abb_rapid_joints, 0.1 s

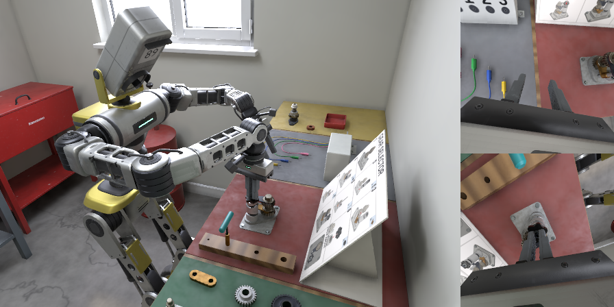R joints 94 12 -88 77 -87 94 165, 485 -17 109, -1 0 -100, -98 18 1, 9. L joints 57 66 -52 126 -118 79 42, 458 243 105, 53 -12 -84, -22 -98 1, 46. Torso joints 409. Camera 744 -725 680, -36 79 -50, 91 40 -3
T_ROB_R: MoveAbsJ [93.7,12.4,-88.1,76.6,-86.7,93.7,164.7], vmax, fine, tool0;
T_ROB_R: g_MoveTo 8.7;
T_ROB_L: MoveAbsJ [56.8,65.7,-51.9,126.1,-118.3,78.8,42.4], vmax, fine, tool0;
T_ROB_L: g_MoveTo 46.3;
Set_torso [409.1];

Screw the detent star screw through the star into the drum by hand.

T_ROB_R: MoveAbsJ [93.6,12.5,-88.1,76.6,-86.8,93.4,165.5], vmax, fine, tool0;
T_ROB_R: g_MoveTo 0.3;
T_ROB_L: MoveAbsJ [56.9,65.6,-51.9,126.0,-118.3,78.9,42.4], vmax, fine, tool0;
